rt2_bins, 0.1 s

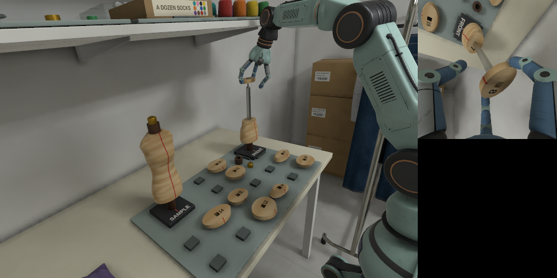R 579 -121 383, 37 6 -93, 91 14 38, 85, tips 0 -48 147, 47 22 147, -47 22 146. Base. Camera -63 650 569, 72 -55 -41, -64 -76 -10

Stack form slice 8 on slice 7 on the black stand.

0 127 128 123 128 128 130 129 128 128 128 128 128 128 128 128 128 128 128 128
